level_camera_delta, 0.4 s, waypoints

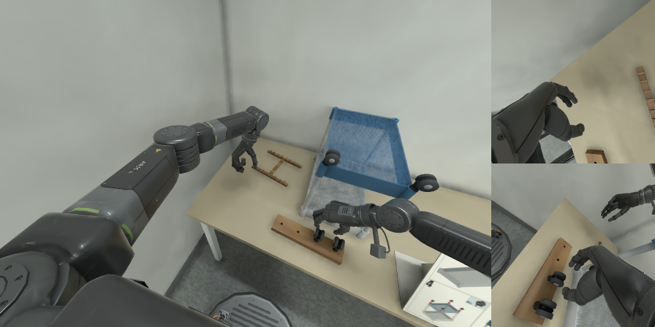R 280 591 269, 4 100 7, -85 -1 53, 44, tips 15 17 124, 24 76 125, 6 76 125, -10 40 66, -21 40 59. L 8 549 514, 33 89 -32, 91 -39 -13, 44, tips 15 -17 125, 24 -76 126, 6 -76 125, -10 -40 66, -21 -39 59. Base. Head 19 45. Camera 718, 0 71 70, 100 0 0

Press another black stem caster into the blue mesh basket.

R495520507500494498501t500500500i500500500m500500500r500500499l499500500 L500500499500500500499t500499500i500500500m500500500r500500500l500500500 B500500500
